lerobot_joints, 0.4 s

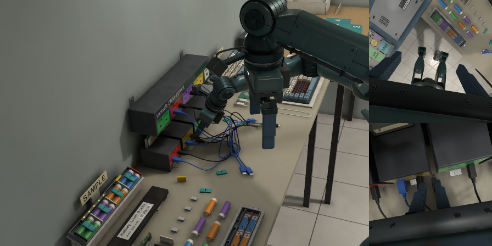R joints 73 72 -82 83 64 -61 46, 536 -538 60, 40 -25 -88, -48 -88 4, 18. L joints 148 10 -126 59 -32 105 -142, 453 101 467, 0 0 -100, 0 -100 0, 110. Torso joints 328. Base. Camera 601 807 915, -1 -85 -52, -100 5 -7
{"right_j1.pos": 72.6, "right_j2.pos": 72.3, "right_j3.pos": -81.9, "right_j4.pos": 82.9, "right_j5.pos": 64.1, "right_j6.pos": -61.2, "right_j7.pos": 45.6, "right_grip.pos": 16, "left_j1.pos": 148.1, "left_j2.pos": 10.3, "left_j3.pos": -126.1, "left_j4.pos": 59.2, "left_j5.pos": -32.4, "left_j6.pos": 105.4, "left_j7.pos": -142.1, "left_grip.pos": 100, "t1.pos": 327.6, "forward.pos": 0.0, "left.pos": 0.0, "turn_left.pos": 0.0}

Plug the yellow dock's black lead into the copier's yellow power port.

{"right_j1.pos": 72.7, "right_j2.pos": 71.3, "right_j3.pos": -81.4, "right_j4.pos": 82.6, "right_j5.pos": 64.0, "right_j6.pos": -59.1, "right_j7.pos": 46.4, "right_grip.pos": 19, "left_j1.pos": 147.7, "left_j2.pos": 10.3, "left_j3.pos": -126.2, "left_j4.pos": 58.8, "left_j5.pos": -32.5, "left_j6.pos": 105.3, "left_j7.pos": -142.4, "left_grip.pos": 100, "t1.pos": 327.7, "forward.pos": 0.2, "left.pos": 0.1, "turn_left.pos": 0.0}
